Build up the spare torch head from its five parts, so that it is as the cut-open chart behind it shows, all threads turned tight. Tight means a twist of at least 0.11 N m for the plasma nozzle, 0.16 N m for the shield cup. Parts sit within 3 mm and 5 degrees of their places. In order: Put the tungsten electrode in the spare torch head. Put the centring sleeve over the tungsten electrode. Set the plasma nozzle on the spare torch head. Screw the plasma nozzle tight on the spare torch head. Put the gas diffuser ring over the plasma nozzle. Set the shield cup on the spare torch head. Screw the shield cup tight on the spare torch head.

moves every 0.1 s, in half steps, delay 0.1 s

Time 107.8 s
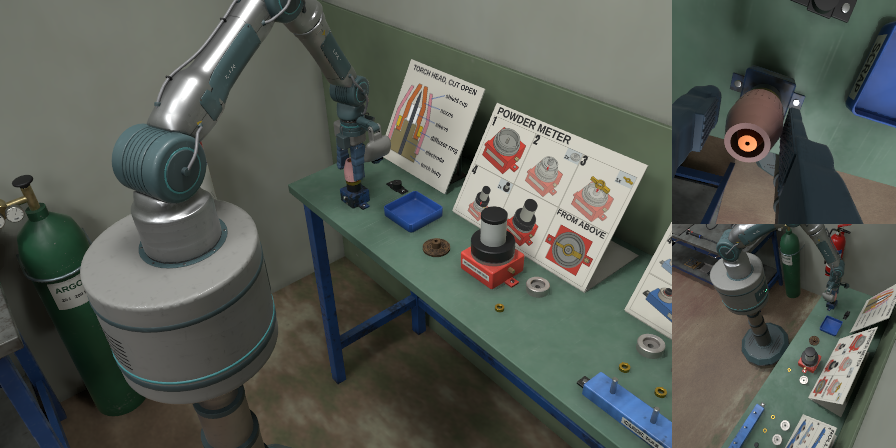C536 R492732616500600500564500423056e459591569

R500496500501496498460
R500496500501500498490
R499496499500510500490
R491496495500552500490
R484496491500596500500
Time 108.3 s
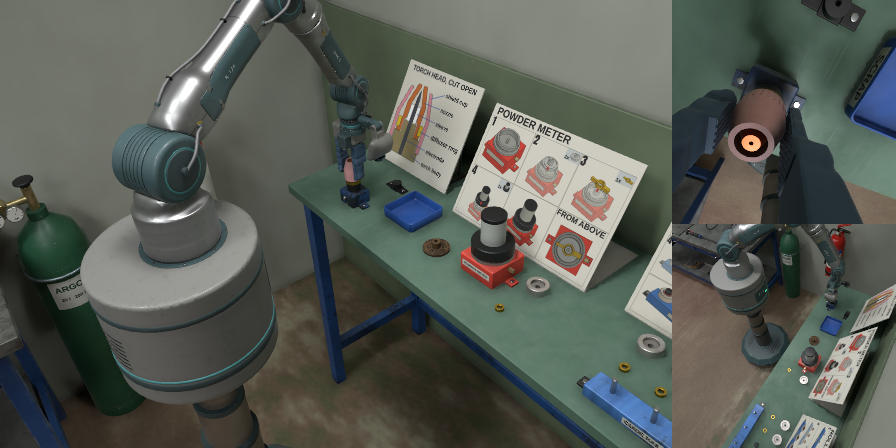C536 R492732616499600500561500421043e458591569

R478496493500616500500
R477496498500620500500
R477496503500620500500
R478496506500620502500
R482496510501620502500
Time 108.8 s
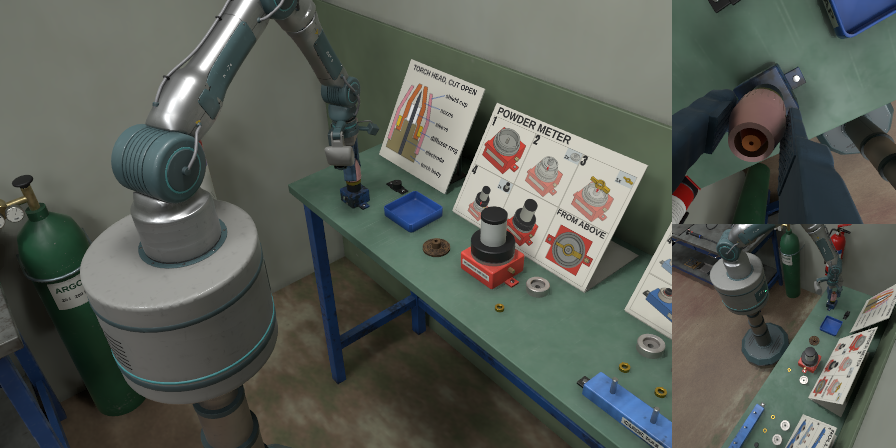C536 R486732616500600500459500409043e455589570

R485496514501620502500
R488498517501620501500
R492496519503618502500
R498496518504618501500
R502496518504618501500
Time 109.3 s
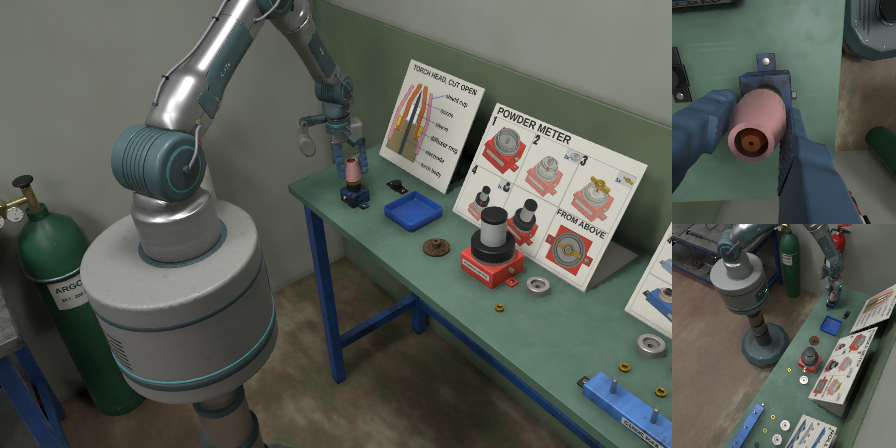C536 R483733621500600499400500498043e453591573

R508498517504618500500
R511498515502618499500
R514496512503618501500
R518496507503618500500
R519496503503618499500
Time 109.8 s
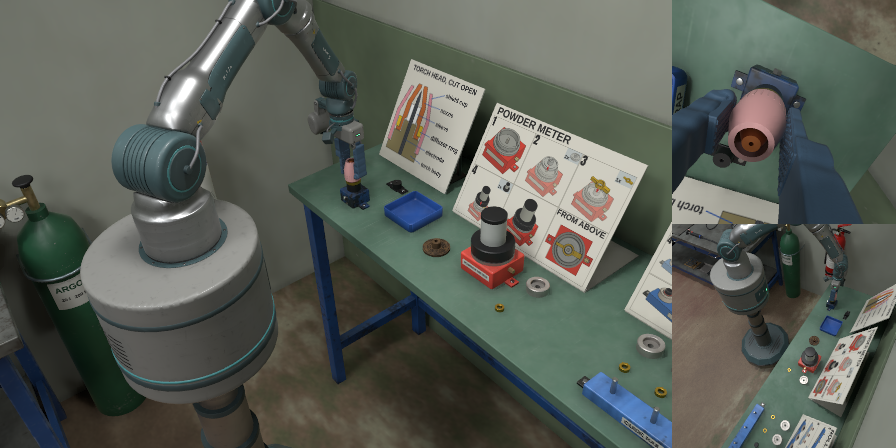C536 R486733625499600499454501589043e455594574

R520496499503620499500
R519496493502620498500
R517496488502618498500
R516496484501618497500
R512498481499618498500
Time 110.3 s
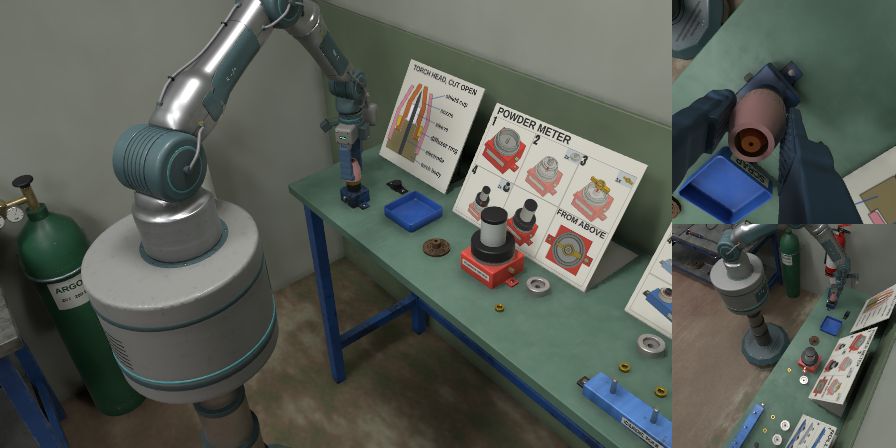C536 R492733625499600500560501580043e458595572

R508498479500618500500
R504498479500618500500
R500498477498618499500
R495498479498610500500
R495498486500570500500
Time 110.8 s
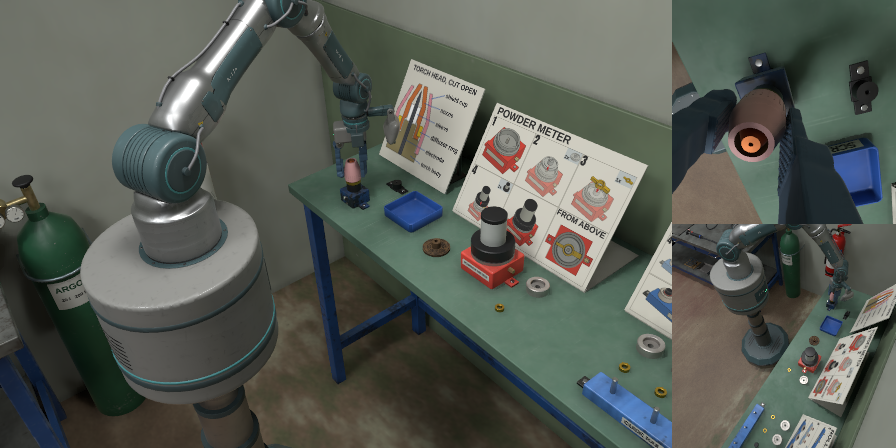C536 R494733619500600500598501481043e459593570

hold
hold
R497498499500500500500
hold
R497498499500500500512
hold
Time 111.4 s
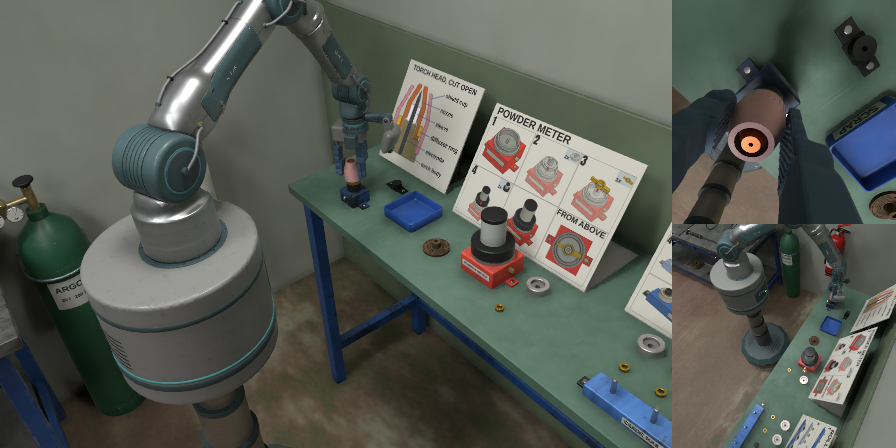C536 R494733618500600500592500461043e459593570

hold
hold
R497496499500496500500
R502496499500486500500
R505496502500472500500
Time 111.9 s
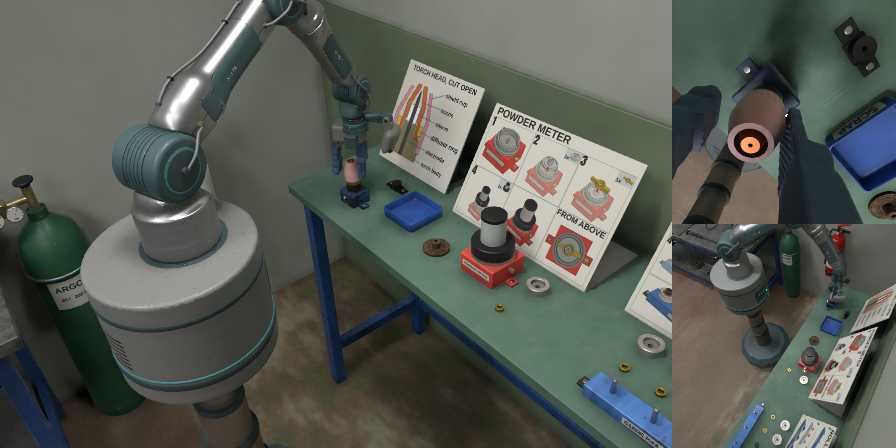C536 R494733619500600500594500465055e459593570

R506496511500436500500
R501498518500402500500
R497498521500388500500
R491498519500386498500
R486496519502384499500
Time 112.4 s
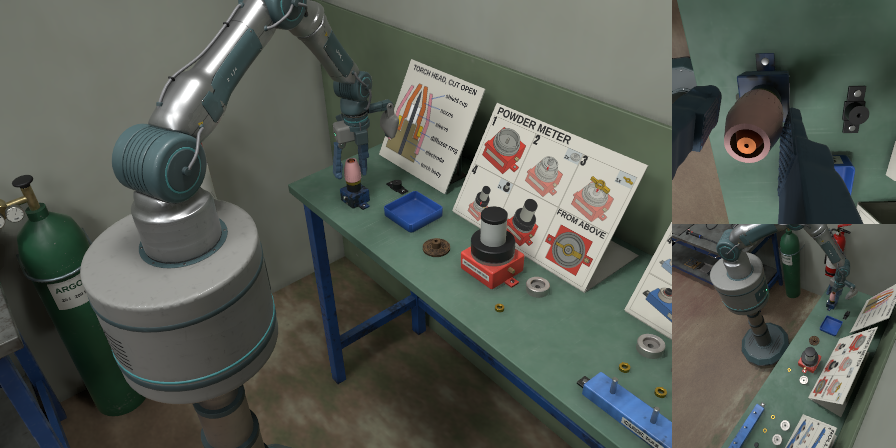C536 R494733624500600499588500548055e458595572

R483496516502384501500
R480496511500386500500
R478498507500386500500
R476498500500386500500
R476496495502386500500
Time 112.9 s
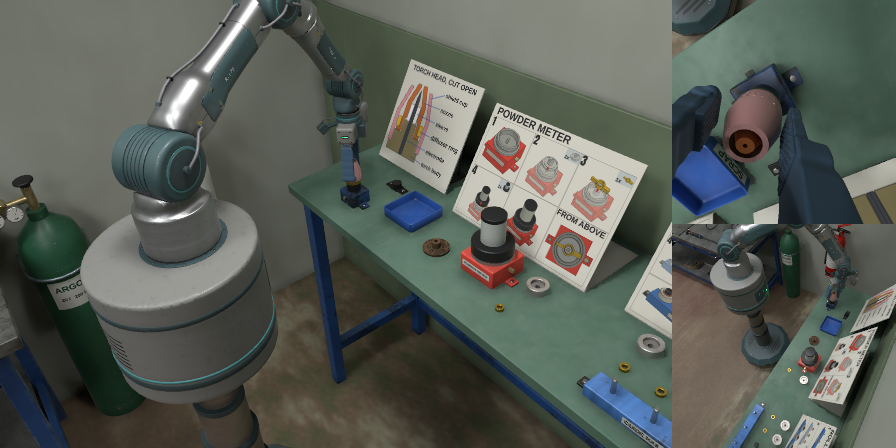C536 R488733627500600499499501600055e455595574

R476496492502384500500
R477498484500384500500
R482498482500386500500
R485496478500386500500
R490496475500386500500
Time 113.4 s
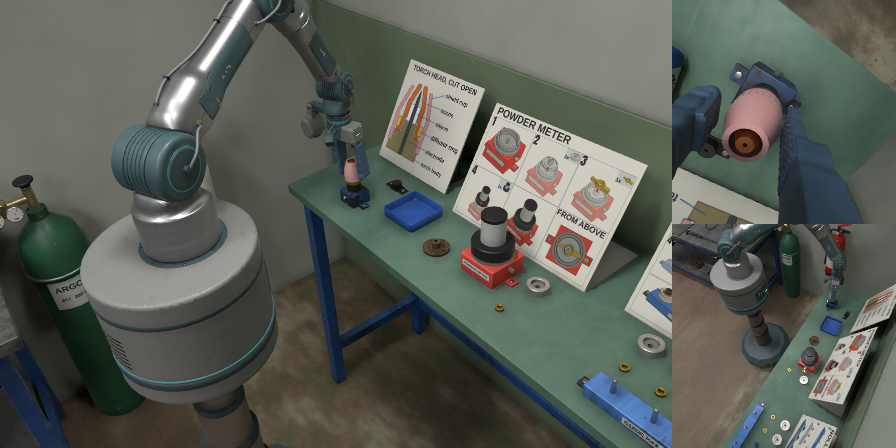C536 R483733624500600501411500545055e453592573

R495498473498386501500
R501498471498384501500
R505498472500384498500
R509498475500386498500
R514496478500386500500
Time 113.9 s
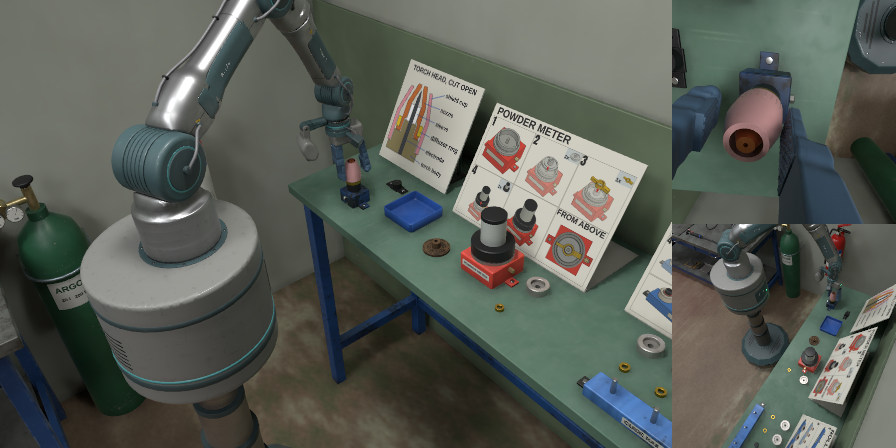C536 R483733617500600500419500442055e454589571

R520496482500386500500
R523498487499384499500
R523498492499384498500
R522498495499386498500
R522496500500386498500
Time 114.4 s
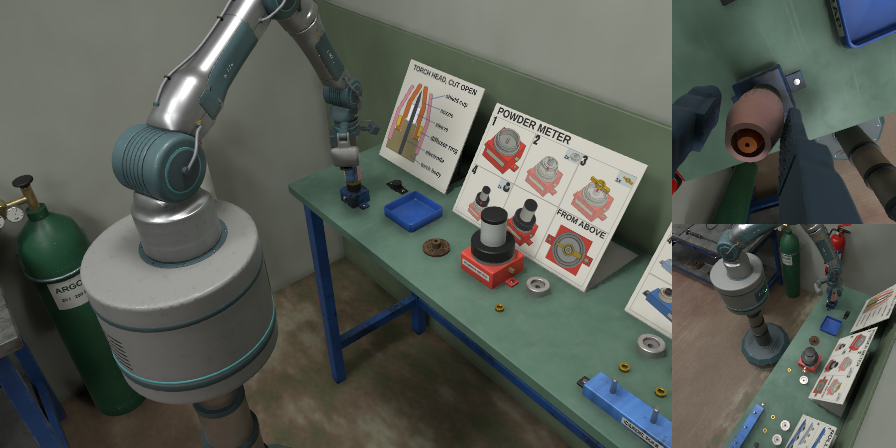C536 R489733615500600500514500401055e458590569

R522496505500392500500
R512496507500426500500
R503498507501462498460
R498498503501486498460
R497498500500498500460
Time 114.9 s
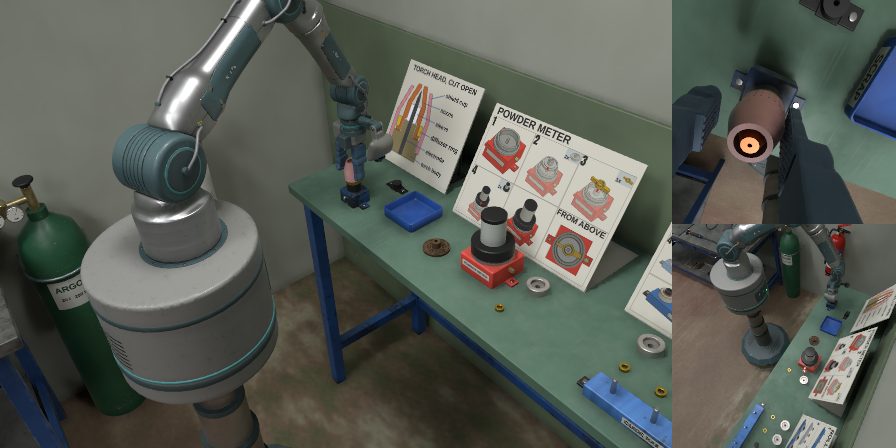C536 R492733616500600500567500425053e459591569

R499498499500502500460
R499498499500502500490
R499498499500500500490
R497498497500508500490
R490498494500550500500
R482498490500596500500
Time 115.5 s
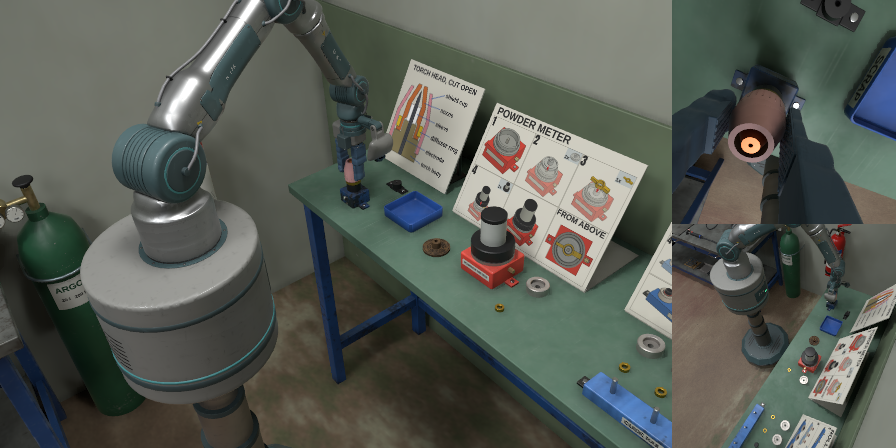C536 R492733616500600500561500421044e458591569

R478498493502616501500
R475498497502618501500
R475498503502620502500
R479498508502620502500
R480498511503618501500
